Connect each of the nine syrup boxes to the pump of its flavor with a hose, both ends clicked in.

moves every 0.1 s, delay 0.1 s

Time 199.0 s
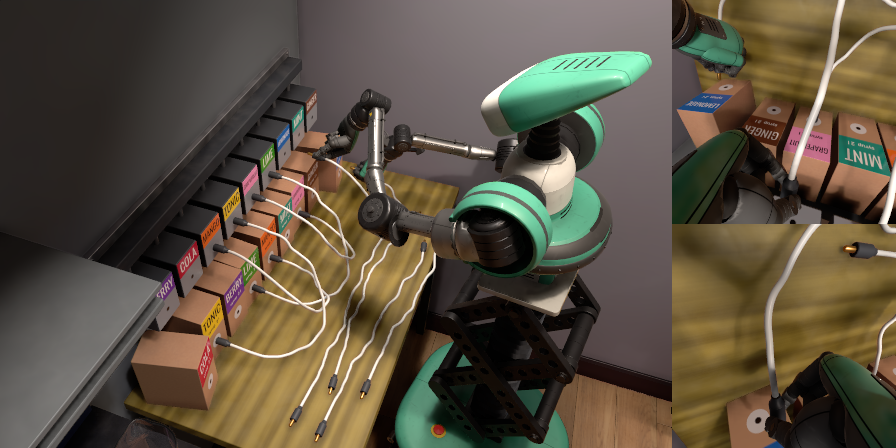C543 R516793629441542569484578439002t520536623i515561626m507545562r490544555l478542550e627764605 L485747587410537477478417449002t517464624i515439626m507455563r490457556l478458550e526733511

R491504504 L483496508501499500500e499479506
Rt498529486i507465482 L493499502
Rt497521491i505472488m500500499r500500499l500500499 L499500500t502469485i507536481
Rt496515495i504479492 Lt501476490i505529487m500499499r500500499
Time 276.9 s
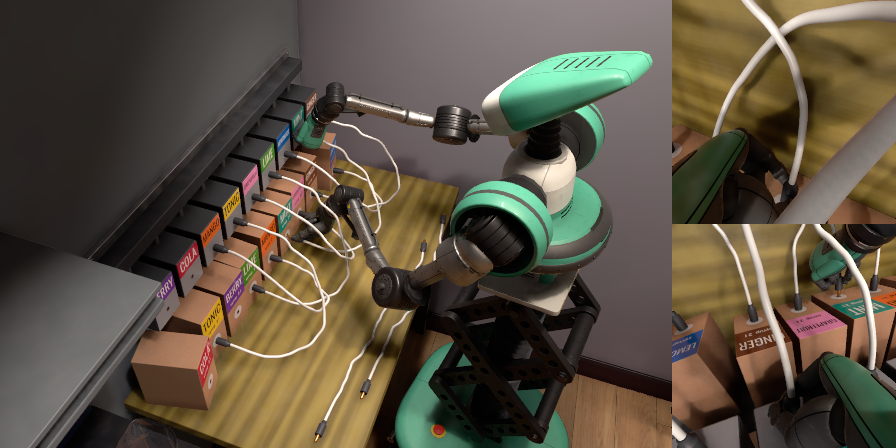C543 R476751616455546576484580442000t523548620i517553623m507545563r490544556l478542551e577730594 L472803561412544481475424439004t517466623i517440625m506455562r490456556l478458551e534766480

R492494501486499507500t498527483 L495498501
R493494500490500506500 L494498501499500498500
R496494498494500504500 L495499501
R500494495497500503500 Lt501480493i503522491
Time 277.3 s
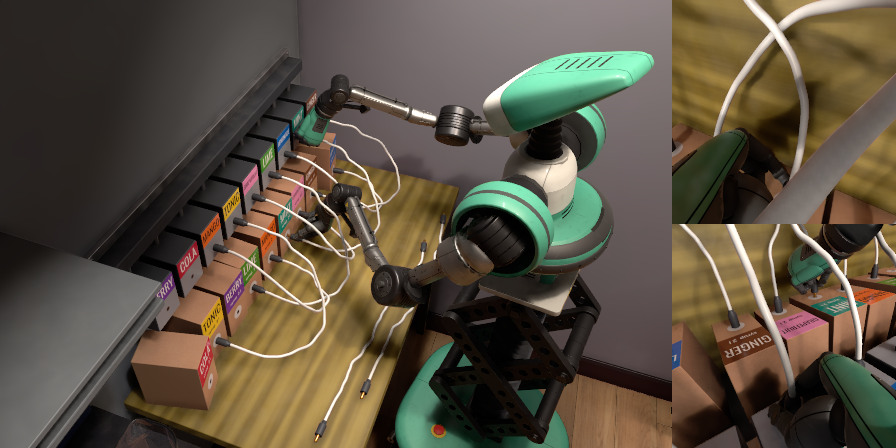C543 R476752616451555568479568430000t523548620i517552623m507545563r490544556l478542551e579732596 L471802562413545481473424440004t517466623i517440625m506455562r490456556l478458551e534765481

R502494494 Lt501476490i504526488
Ri508466478 Lt502472487i505529485
Lt502468485i506533482
Lt503465482i508536479
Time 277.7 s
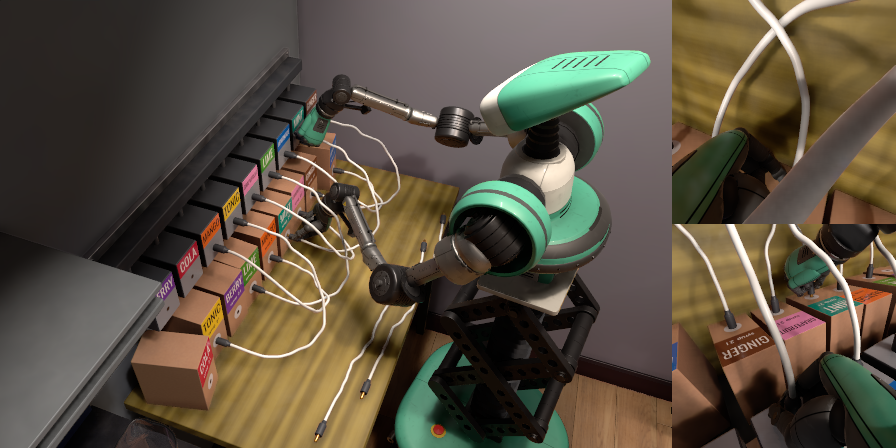C543 R476752616450555567478567429000t523548620i517553624m507545563r490544556l478542551e580733597 L470803562413546481473424440004t517466623i516440625m506455562r490456556l478458551e533765481

Lt503463481i508537478
R500494494t498521489i506473485
Rt499507497i502490496
Rt500499500i500501500
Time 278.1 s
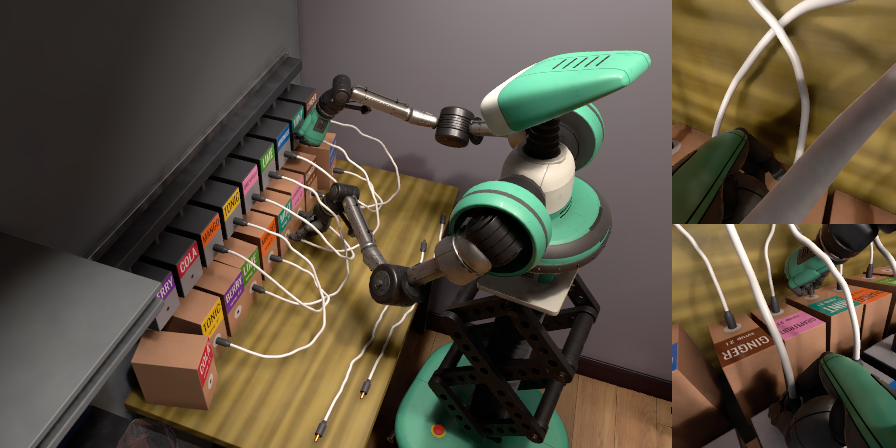C543 R476752616450555567478567429000t523547620i517553624m507545563r490544556l478542551e580733597 L470803562413546481473424440003t517466623i516440625m506455562r490456556l478458551e533765481

hold
Rt500499499i500500499
Rt500499499i500500499
Rt498493501i499504500m500500502r500499501l500499501
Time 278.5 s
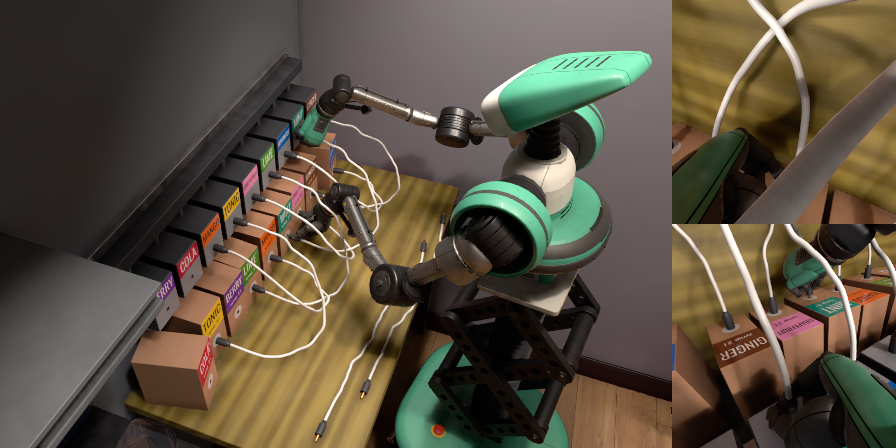C543 R476751615450555567478567429000t524545620i517557624m507545563r490544556l478542551e580733597 L470803562413546481473424440003t517466623i516440625m506455562r490456556l478458551e533764481

Rt494483503i498512500m500501504r501497503l500500503
Rt491480503i498513500m500499505r500499505l500499504
Rt494488502i499511500m500498507r500497505l501498506
Rt497496501i500502501r500499506
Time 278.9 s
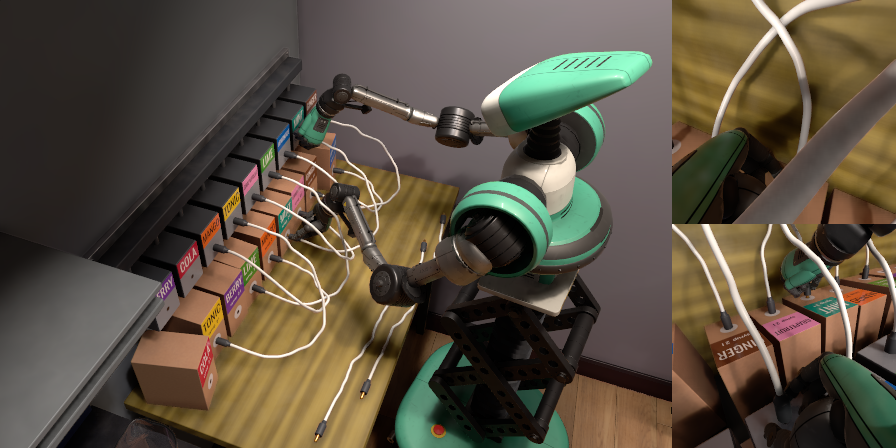C543 R476750614450555567478567429015t517527623i515569624m507545567r490541560l478541554e580733597 L470803562413546481473424440003t516466623i516440625m506455562r490456556l478458551e533764481

Rt499499501i500498501m500499505l501500502
R500499500r500501503l500500502
R500497498t498499501i500498500r500500502
R499494495
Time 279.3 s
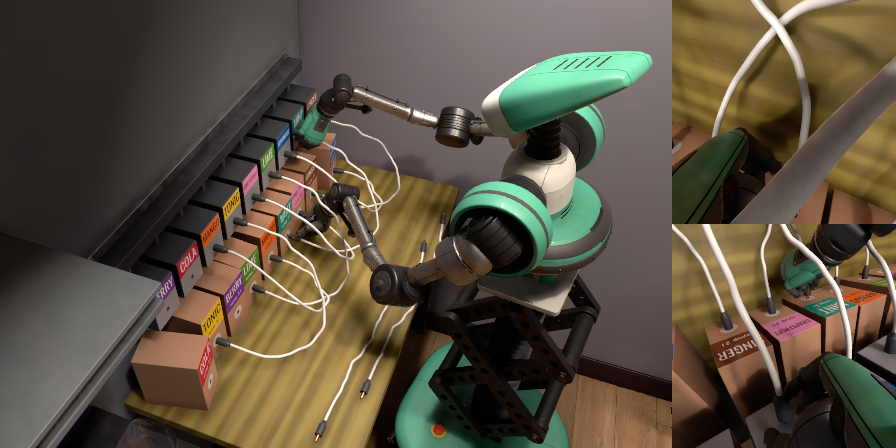C543 R476750614450555567478567429015t516526624i515570626m507543573r490540565l478540558e580733597 L470803562413546481473424440003t516466623i516440625m506455562r490456556l478458551e533764481

R499494496t498499500i500499500l501499501
hold
hold
hold
R506502496501500502500t498498500i500501500
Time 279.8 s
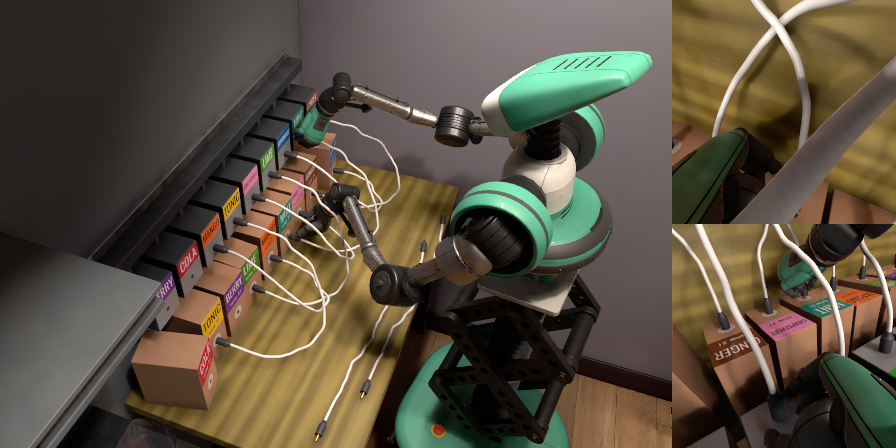C543 R476749613450555567478567429015t515525624i515569626m507543574r490540566l479539560e580733597 L470803562413546481473424440003t516466623i516440625m506455562r490456556l478458551e533764481

R512505493502500504500
R516507492502501504500t500499500
R514505493501501504500t501500500
R508503495
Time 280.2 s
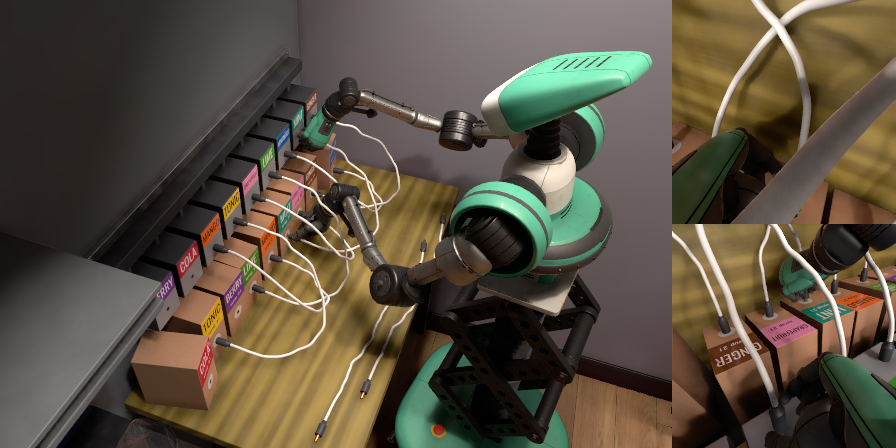C543 R480750611448551568475567430017t514524624i515570626m507543574r490540566l479539560e584738599 L470803562413546481473424440003t516466623i516440625m506455562r490456556l478458551e533764481

R503501498500500501500
hold
Rt501503500i500496500
Rt500505500i500494500
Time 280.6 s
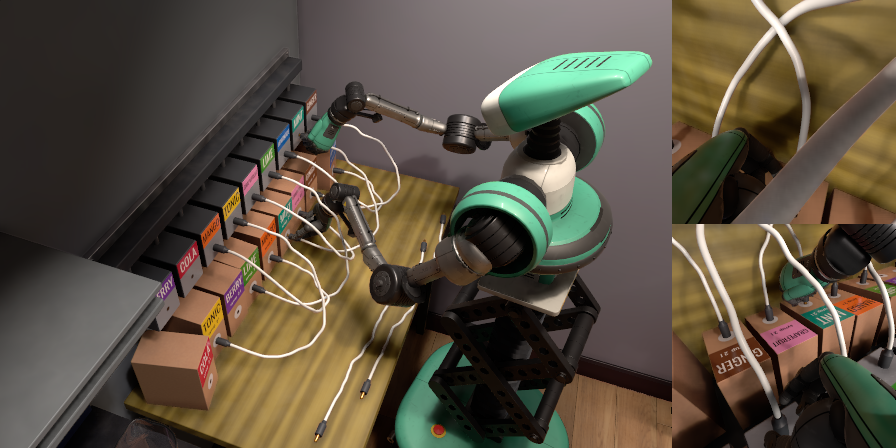C543 R482751610447550568473567430017t515524624i515570626m507543574r490540566l479539560e586741600 L470803562413546481473424440003t516466623i516440625m506455562r490456556l478458551e533764481

Rt500505500i500494500
Rt500505500i500494500
Rt500504500i501494500
Rt500502500i501494500
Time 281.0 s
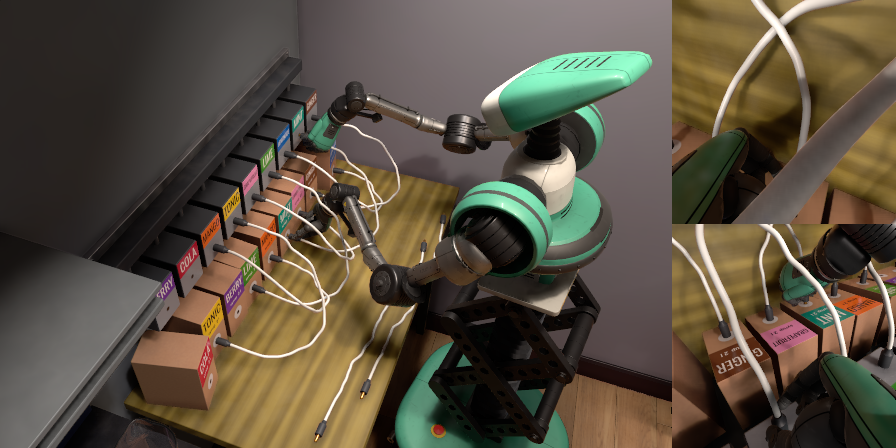C543 R482751610447550568473567430008t515530625i515562626m507543574r490540566l479539560e586741600 L470803562413546481473424440003t516466623i516440625m506455562r490456556l478458551e533764481

Rt500499500i501494500
Ri501494500
Rt501514496i502488495m499500499r500500499l500500499
Rt502523492i503481491m500500497r500500497l500500497
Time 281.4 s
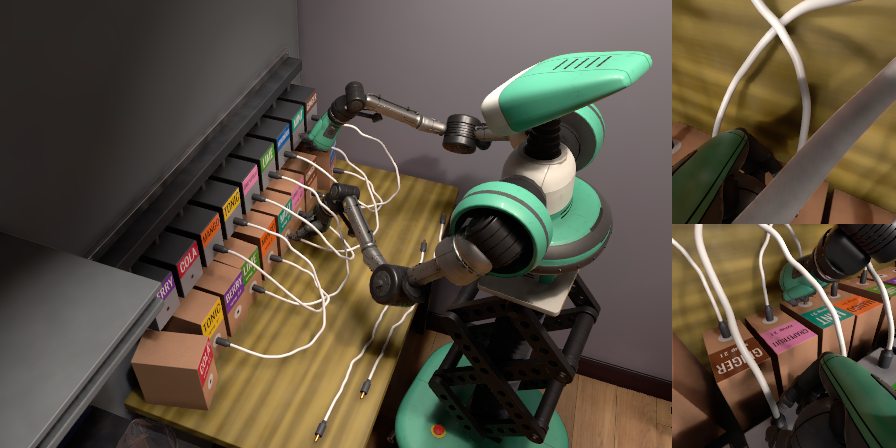C543 R482751610447550568473567430006t515529625i516556626m507543574r490540566l479539560e586741600 L470803562413546481473424440003t516466623i516440625m506455562r490456556l478458551e533764481

Rt502523492l501500497
Rm500500497r500500497l501501497
Rt501518494i503483493m500500497r500500497l501501497
Rm500500497r500500497
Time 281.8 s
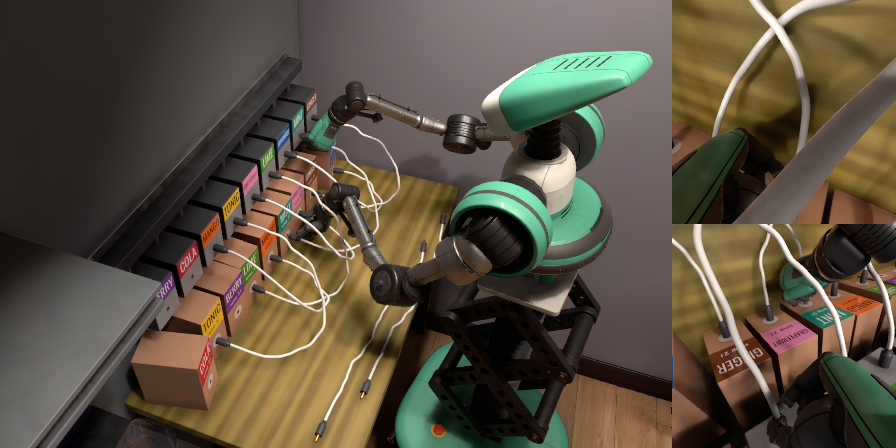C543 R482751610447550568473567430000t516534624i516555625m506543570r490540562l479540556e586741600 L470802562413546481473424440003t516466623i516440625m506455562r490456556l478458551e533764481

Rt501521493i504480491m500500497r500500497l500500498
R499500500t502525490i505476488m500500497r500501497l500500498
Rt502529487i506472485m500500497l500500498
Rt503533485i507468482m500500497r500501498l500501498
Rt504536482i508465479
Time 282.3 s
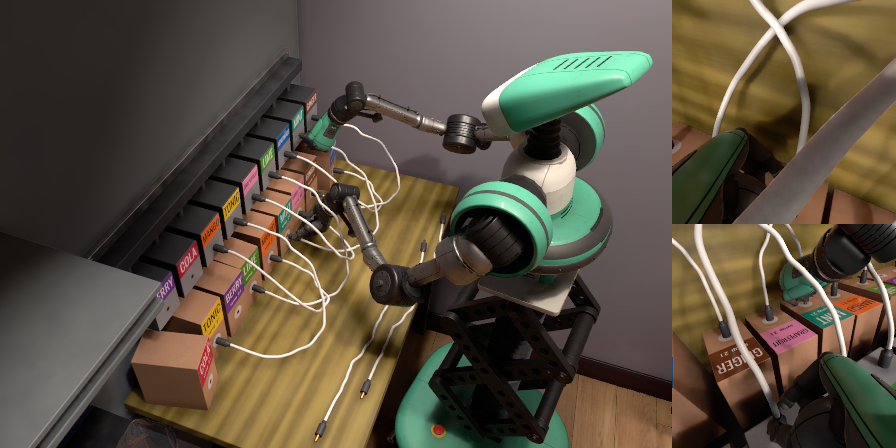C543 R482751610447550568473567430000t516535624i516555625m507544566r490540558l479540553e586741600 L470802562413546481473424440003t516466623i516440625m506455562r490456556l478458551e533764481

Rt505539478i509462475m500501498r499501499
Rt505540478i509461475l500501499 Lt503464481
R495499503501500500500m500501499r500501499
R492498505503500499500r500501499
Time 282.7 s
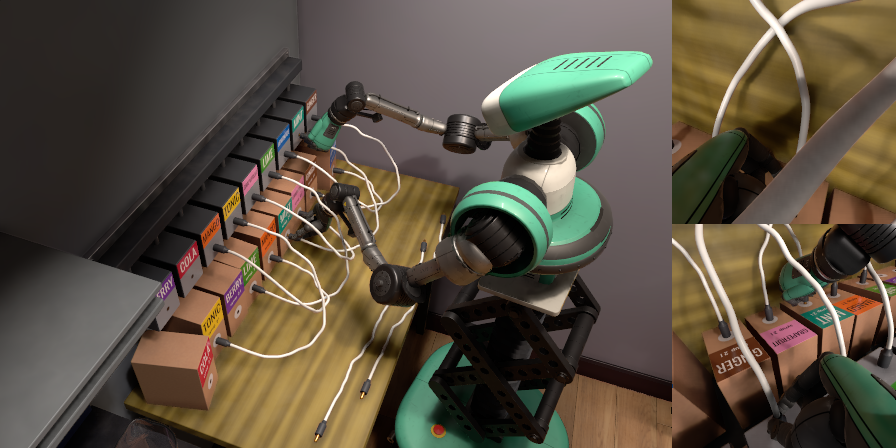C543 R482751610447550568473567430000t516536624i516555625m507545563r490541557l478541551e586741600 L470802562413546481473424440003t516466623i516440625m506455562r490456556l478458551e533764481

R488498506507500498500
R485499507510500497500
R484499508513499496500
R485501508515499495500
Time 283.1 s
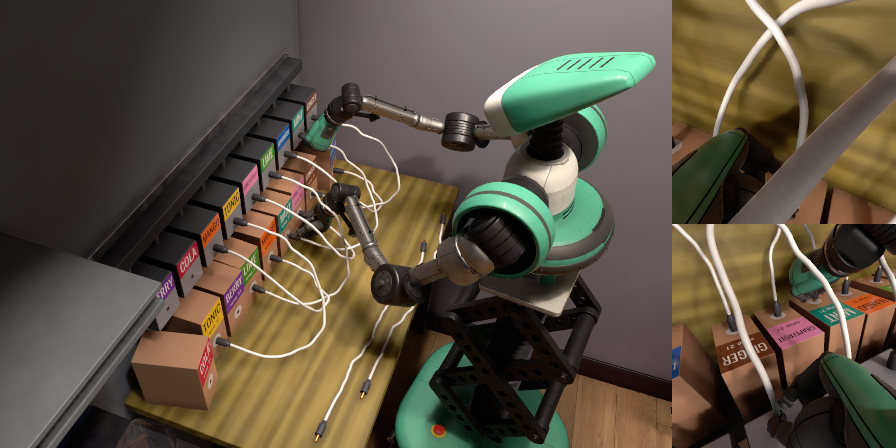C543 R480750611450546573476574437000t518536623i517555625m507545563r490542556l478542551e584738599 L470802561413545481474424440003t513465623i516440625m506455562r490456556l478458551e533764481

R484501508517500495500
R484501509516500496500
R485500509513500497500
R487500509509499499500 Lt508464481
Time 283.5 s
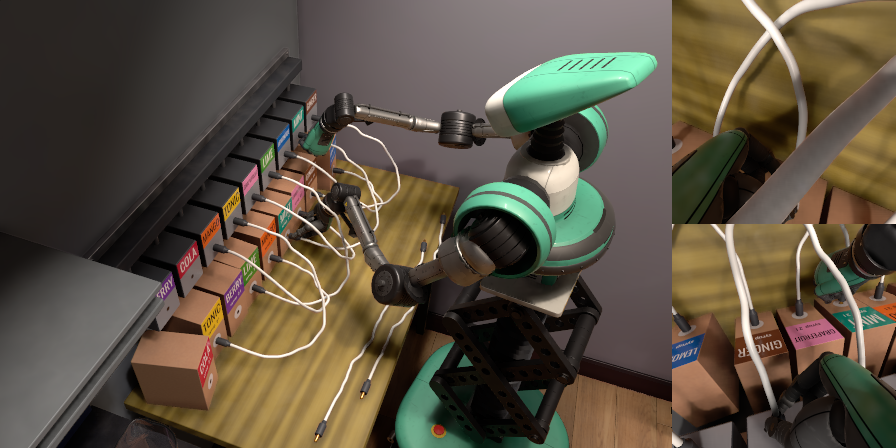C543 R480750610453535581483587453000t520536624i517555625m507545563r490542556l478542551e580735596 L470802561413545481474424440003t512465623i516440625m506455562r490456556l478458551e533764481

R491501506506499500500
R496501503
R496501503
Lt507466483i507535481
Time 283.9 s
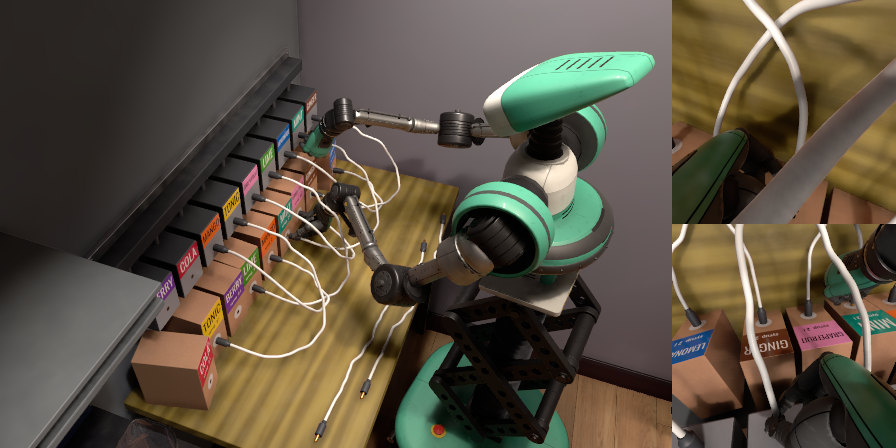C543 R480750610452530583485590458000t519535624i517554625m507545563r490542556l478542551e580735596 L470802561413545481474424440003t514466623i516440625m506455562r490456556l478458551e533764481

Lt506465482i507535480
Lt507463480i508537478
Lt506469485i506532483
R495500503 Lt504477491i504525489m500500498r500500498l500500499
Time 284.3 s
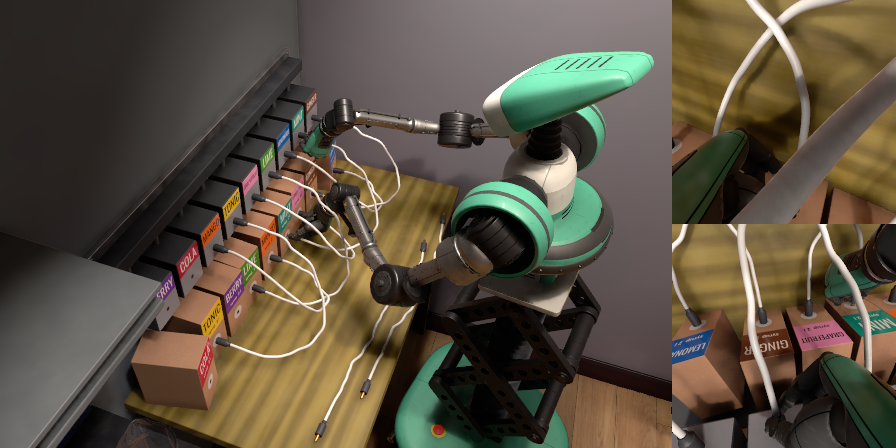C543 R480750610453530583485590459000t519535624i517554625m507545563r490542556l478542551e580735596 L470802561413545481474424440003t514466623i516440625m506455562r490456556l478458551e533764481

Rt502540479r500501500 Lt504484494i503517493m500500499
R496500502t501535482i507465479m500500501r500501501l500500501 Lr500500499
R499500501t498517493i503485492m500499505r500499502 Li502518493m500500501r500500501l500500501
R500501500t496496500i499507500m500499509r500498505l501498505
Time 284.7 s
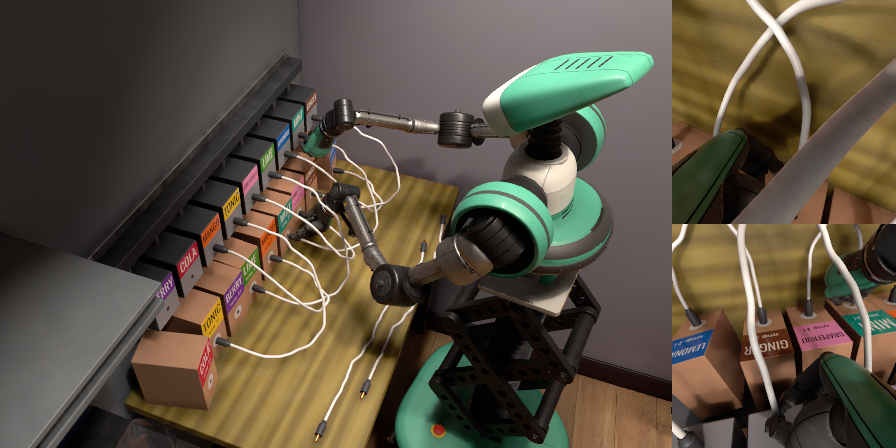C543 R480750610452530583485590459000t519535624i517554625m507545563r490543557l478542551e581735596 L470802562413545481474424440004t516466623i517440625m506455561r490456555l478458550e533764481

R501501499t496490500i498514500m500499509r500498508l501498507
R501499496t496489501i498515501r500499507 Lt502481493i503520492
R500497493t496491500i498510500l500499504 Lt502477491i504524490
R499496493t499497500i499502500m499500501r500500502 Lt503473489i505527487
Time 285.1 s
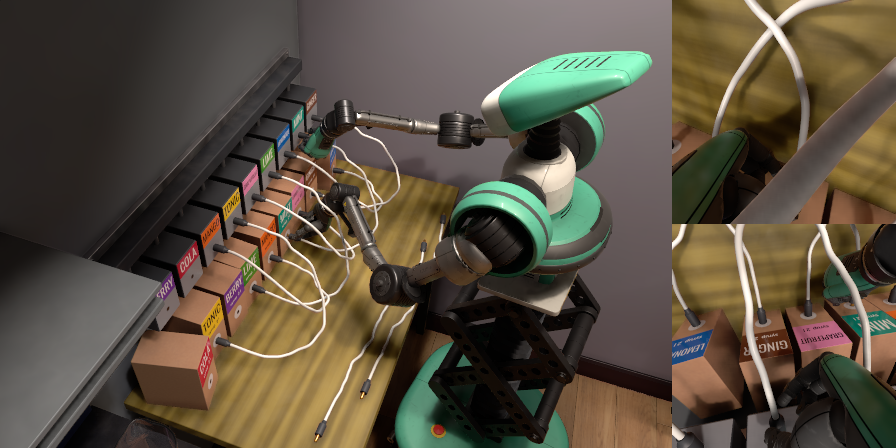C543 R480750609452529583484590459016t515525624i516568625m507543573r490540565l479540558e581736597 L470803562413546481473424440004t516466623i516440625m506455562r490456556l477458551e533764481

Rt500501500 Lt504470486i506531484
R500499499m500500501 Lt503477491i502524489
Lt502484495i502518493
Lt503479492i504521491
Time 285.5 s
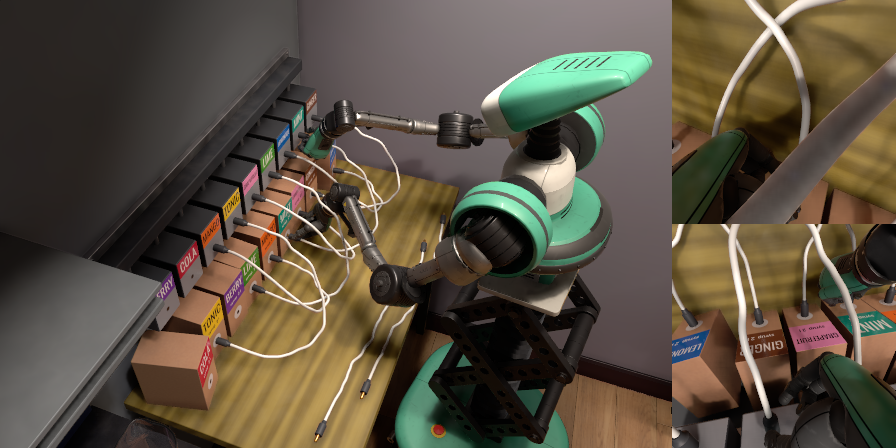C543 R480750608452529583484590459016t514525624i515569625m506543574r490540566l479539560e580736596 L470803562413546481473424440004t516466623i516440625m506455562r490456556l477458551e533764481

Lt503474489i505526488
L498499500t503472488i505528487
L495499501500500499500t502480492i503521491r500500499
L491498503t503479492i504522491
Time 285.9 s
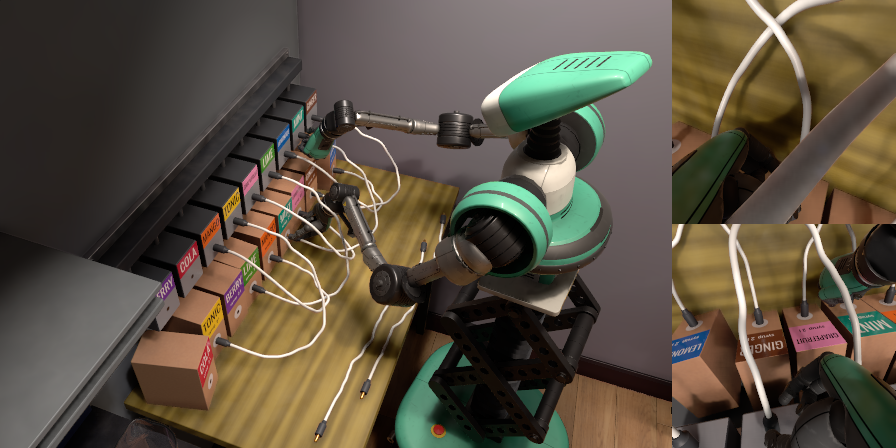C543 R480750608452529583484590459016t515525624i515569625m506543574r490540566l479539560e580736596 L470803562413546481473424440004t516466623i516440625m506455562r490456556l477458551e533764481

L489497503t503474489i505526488
L487498502503500499500t501471487i502531484
L485500501507500497500t500467484i498534480r500500501
L482498502511500496500t503464481i505537477
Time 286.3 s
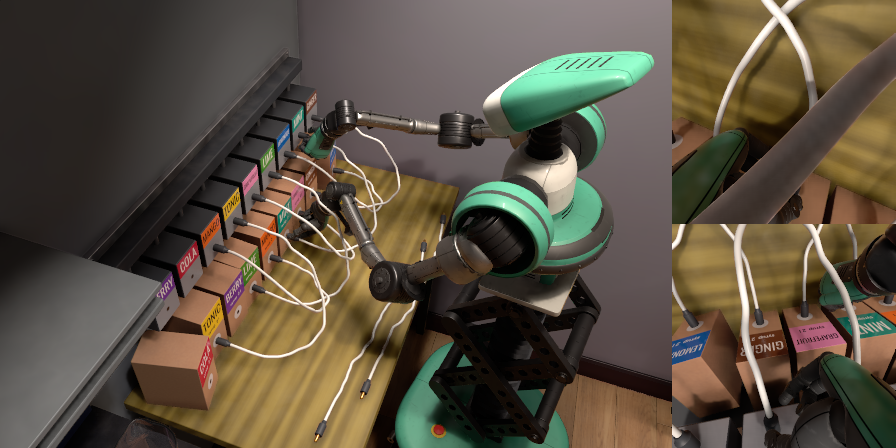C543 R481749608452529583484590459016t515525624i515569625m506543574r490540566l479539560e581736596 L468802562414548482472426438003t518466623i518440625m506455562r490456555l477458551e532763483

L483497501513500495500t503463481i506537478
L481497500515500495500
L484498499516500495500
L484498499515500496500
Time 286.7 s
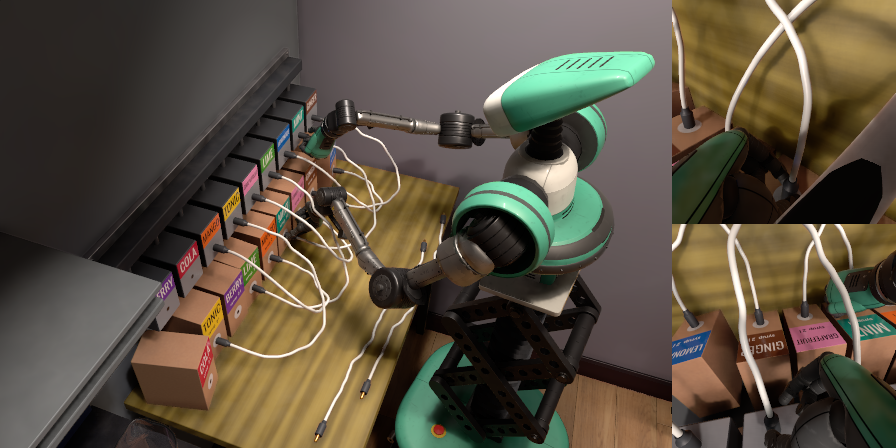C543 R481749608452529583484590459016t515525624i515569625m506543574r490540566l479539560e581736596 L466802563419558492466441427003t519465623i517440625m506455562r490456556l477458551e532764479

L485499499512500497500
L488500500508499498500t500476489i504527488
L495501499505499500500t500494498i501507498
L501502499t500501500i500499500
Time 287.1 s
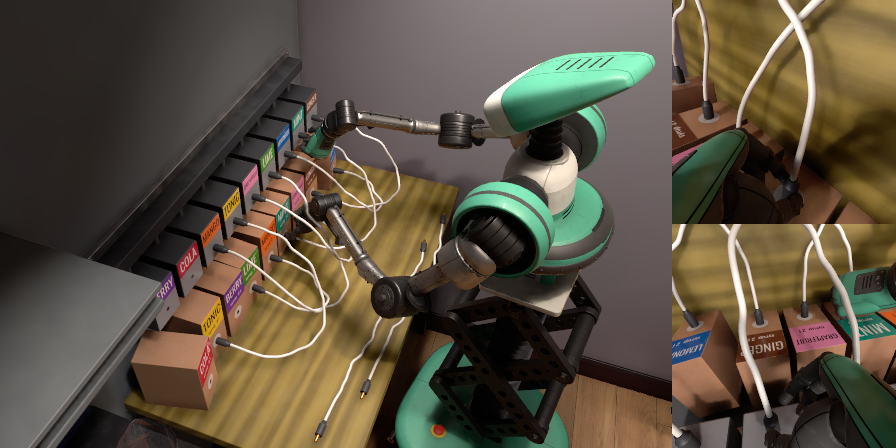C543 R481749608452529583484590459016t515525624i515569625m506543574r490540566l479539560e580736596 L466801563422563500463454419003t520465623i517439625m506455562r490456556l477458551e533766474

L502502498t500501500
L504501499500500500500t500502500i500499500
L504497501t500502500i500498500
L505493502t499506500i500495500m500501503r500501502l500501502
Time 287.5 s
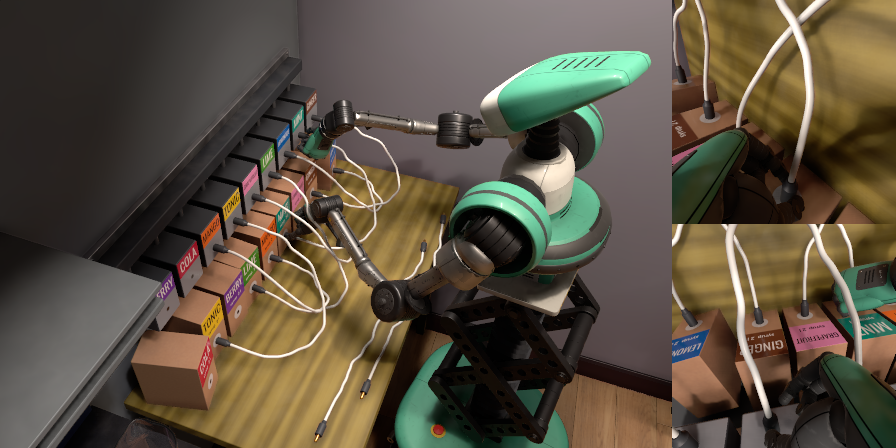C543 R480750608452529583484590459016t515525624i515569625m506543574r490540566l479539560e580736596 L466802563421562501464454419007t520468623i517437625m506455562r490456556l477458551e534767472

L503494502t496507501i499495500m500502507r500502506l500501503
Lt496505501i499497500m500502507r500501504l501501503
Lm500501507r500503504l501502505
Li499500500m500500502r500502504l501501503
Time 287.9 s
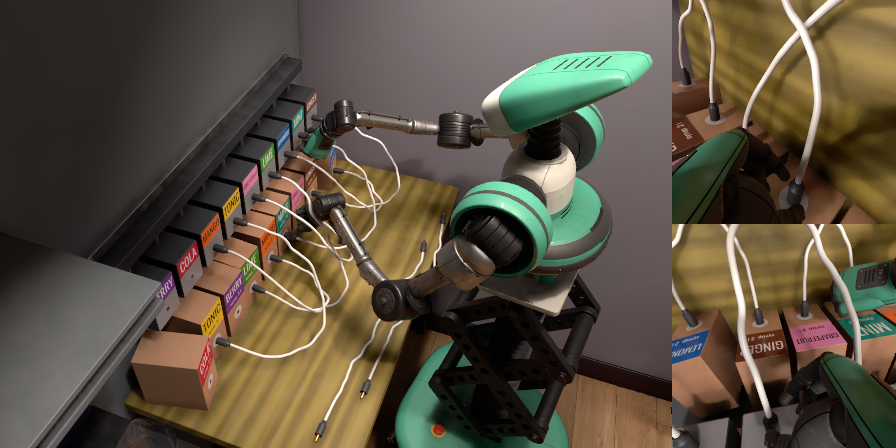C543 R480750608452529583484590459016t515525624i515569625m506543574r490540566l479539560e580736596 L467800564421562501463454419015t516475624i516432625m506457569r490458561l478459554e534767473

Lt499500500m500500502r500501505
R501499499 L502498500497500501500m500500502r500500502l500500502
R501497498499500500500 L505496501493499504500r500500502
R501495496 L510494502489499506500m500499502
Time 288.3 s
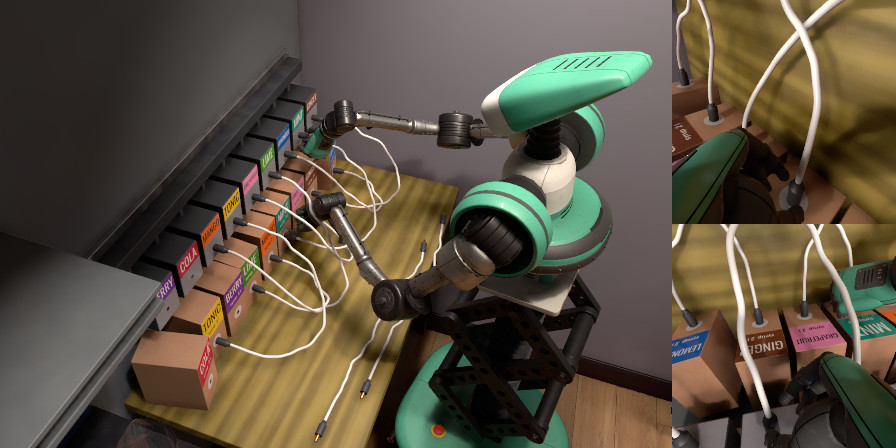C543 R480749608452529583484590459016t515525624i515569625m506543574r490540566l479539560e580736596 L468800563421561499464452420016t515475624i515431625m506457572r490460565l478460558e534767473

R502493495498500501500 L514493502486499508500
R504491494497500501500 L519492500484499508500l501501501
R506488494496500502500 L524492498484498508500
R508485494496500502500 L530495494487498507500m500500501
